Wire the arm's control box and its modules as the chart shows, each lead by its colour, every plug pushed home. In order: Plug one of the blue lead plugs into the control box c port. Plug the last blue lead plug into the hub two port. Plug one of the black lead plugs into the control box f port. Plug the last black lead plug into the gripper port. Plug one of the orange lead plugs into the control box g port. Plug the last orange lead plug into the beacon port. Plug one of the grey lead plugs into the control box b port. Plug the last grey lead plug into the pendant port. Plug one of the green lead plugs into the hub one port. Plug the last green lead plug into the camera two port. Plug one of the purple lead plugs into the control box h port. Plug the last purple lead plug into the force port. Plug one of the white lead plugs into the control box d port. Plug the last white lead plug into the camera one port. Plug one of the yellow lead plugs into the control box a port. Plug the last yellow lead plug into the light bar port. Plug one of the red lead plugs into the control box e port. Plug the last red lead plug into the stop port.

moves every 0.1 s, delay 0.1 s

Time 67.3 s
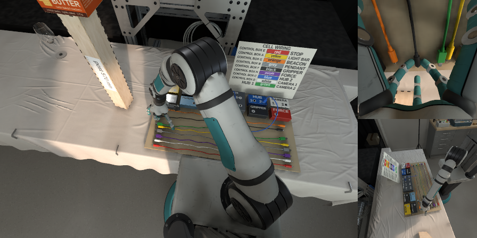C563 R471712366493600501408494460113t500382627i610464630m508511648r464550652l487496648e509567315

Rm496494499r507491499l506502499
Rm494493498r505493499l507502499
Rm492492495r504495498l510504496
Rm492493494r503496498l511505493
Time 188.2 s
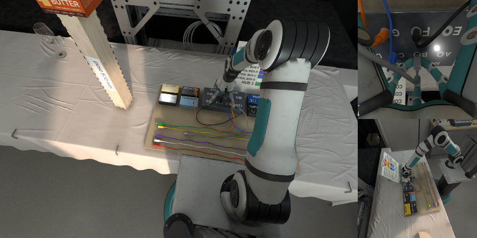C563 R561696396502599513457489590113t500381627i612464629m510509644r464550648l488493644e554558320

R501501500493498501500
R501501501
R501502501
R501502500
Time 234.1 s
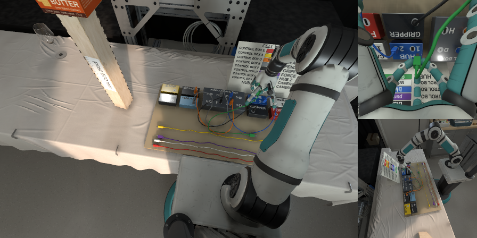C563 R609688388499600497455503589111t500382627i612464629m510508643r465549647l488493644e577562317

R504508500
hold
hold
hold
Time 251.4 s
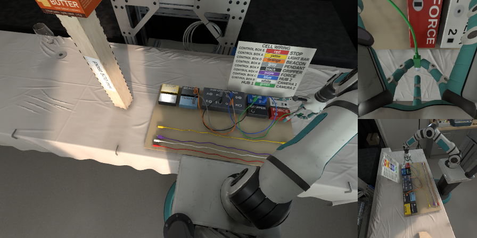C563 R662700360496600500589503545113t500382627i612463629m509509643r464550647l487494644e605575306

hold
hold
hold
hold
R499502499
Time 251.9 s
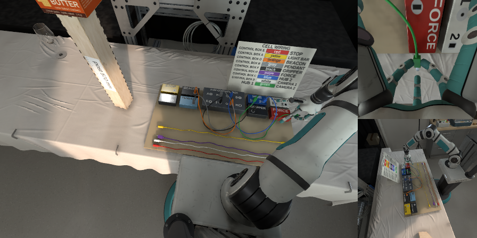C563 R662701361497600501589503545113t500382627i612463629m509509643r464550647l487494644e605575306

R498506499
R499507499
R500506500
R500506499
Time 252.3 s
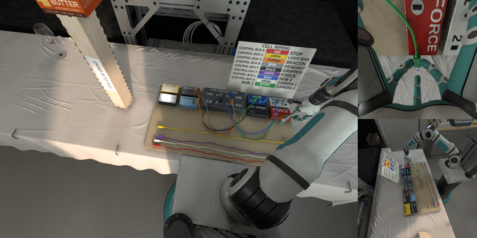C563 R662704361497600501589503545113t500382627i612463629m510509643r464550647l488494643e606577307

R499507499
R497508499
R495506500
R494504500
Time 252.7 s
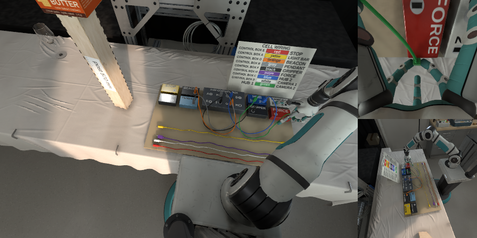C563 R661707361497600501589503545113t500382627i612463629m509509643r464550647l487495643e606578308

R494502500
R495501500
R497498498500499500500
R501488492500493499500
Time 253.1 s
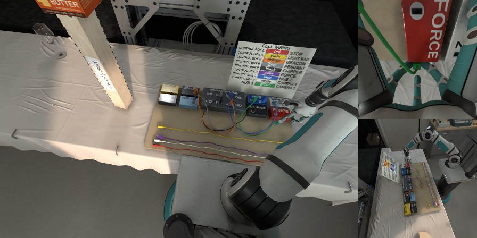C563 R660708361497600501589502545112t500382627i612463629m508510643r464550647l486495644e606578308

R503480485500483498500
R500483480500468497500
R495493479500455495500
R493499479501451495500
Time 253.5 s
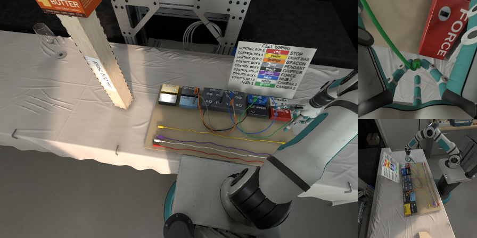C563 R660703355500600500569500573112t500382627i612463629m509509643r464550647l487494644e604572305

R492499480502452496500
R491499486502452497500
R489500493501452498500
R487501499501455499500
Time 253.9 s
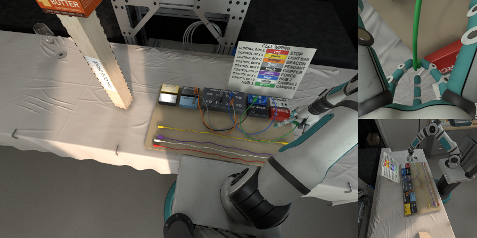C562 R657703348504600505504495600112t500382627i612463629m509509643r464550647l487494644e602565301

R487501503500460500500
R491500505500473500500
R496500506500488500500
R500498507
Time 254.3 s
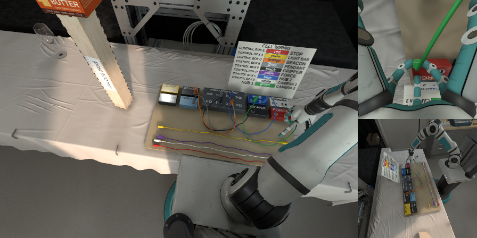C563 R653703350502600507456494590112t500382627i612463629m509509643r464550647l487494644e601564301

R501495508498500500500
R501493508
R500493509499500501500
R501494509
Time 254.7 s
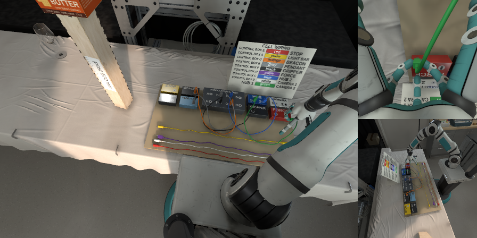C563 R653702353501600505455496589112t500382627i612463629m509509643r464550647l487493643e601565302

R501496509
R501497506
hold
R500498499
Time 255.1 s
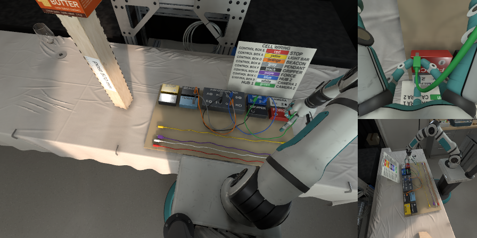C563 R654701357501600505456496589112t500382627i612463629m510508643r464550647l487493643e601566304

R499496496
R499485498
R500469502
R501457510499500500500
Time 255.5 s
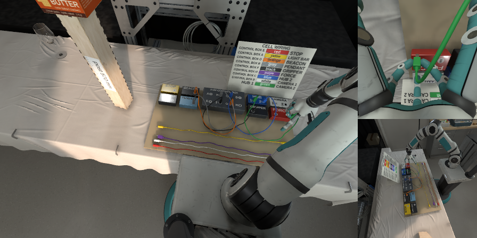C563 R654696356501600505456496589112t500382627i612463629m509509643r464550647l487493643e600565302

R502452518498500500500
R503465531496500500500
R505488544495500501500
R506513545495500501500
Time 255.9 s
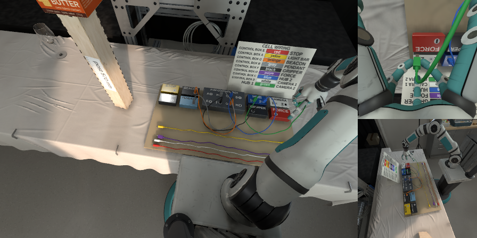C562 R655680367501600501456499590112t500382627i612463629m509509643r464550647l487493643e596561303

R505530534497500501500
R503531520
R501522510500500500500
R500511504
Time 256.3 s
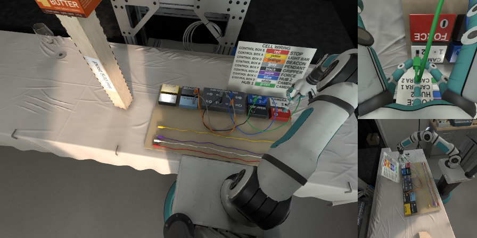C563 R657691379499600496456503590112t500382627i612463629m509509643r464550647l487494643e599577313

R499504501
hold
hold
R500499499
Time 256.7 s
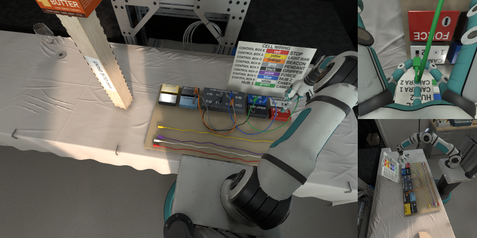C563 R657693380499600496456503590112t500382627i612463629m509509643r464550647l487494643e600580315

hold
hold
hold
R499504498504500498500
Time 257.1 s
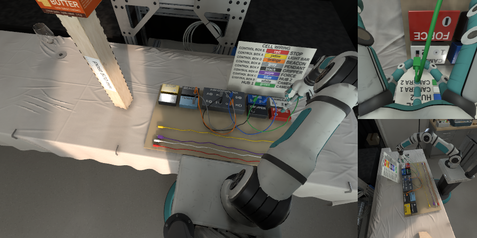C563 R657694380499600497456503590112t500382627i612463629m509509643r464550647l487494643e600580315

R498508497509500496500
R498510495511500495500
R498509496511501496500
R499507498507501497500
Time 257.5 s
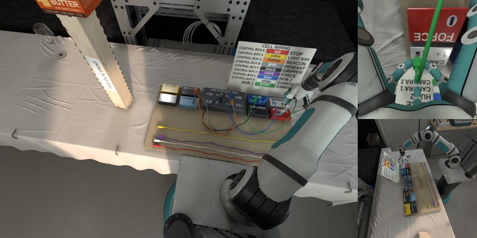C563 R657698380505599511456493589112t500382627i612463629m509509643r464550647l487494643e599574312

R500504500
R500503501
R500502501
R499502500
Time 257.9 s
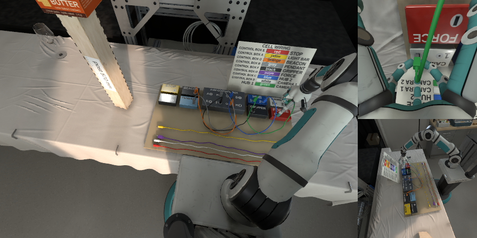C563 R657700380507599513456491589112t500382627i612463629m509509643r464550647l487494643e599575312

R499503499
hold
hold
hold
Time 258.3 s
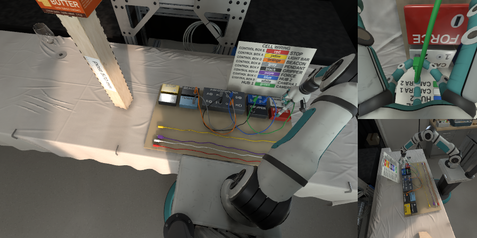C563 R657701380507599513456491589112t500382627i612463629m509509643r464550647l487494643e600575312

R500504499
R500508498
R500509498
R500509498
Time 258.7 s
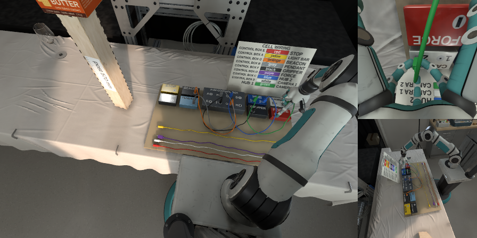C563 R657702380507599513456491589112t500382627i612463629m509508642r464550647l487494643e600576312

R499509498r501498499
R499509498
hold
R500505499
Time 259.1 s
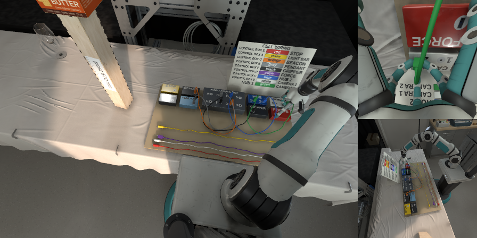C562 R657704380507599513456491589111t500382627i612463629m509509642r465548647l488494643e601577313

R500502498
R499500498
R499499497
hold
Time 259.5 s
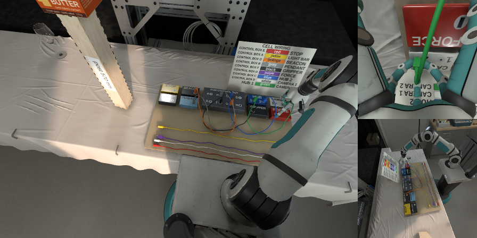C563 R657703380507599513456491589111t500382627i612463629m509509642r465548646l487494643e600577313

R500500498
hold
Rm503504500r494509500l494498500
Rm504505500
Rm504506500r495508500l494498500
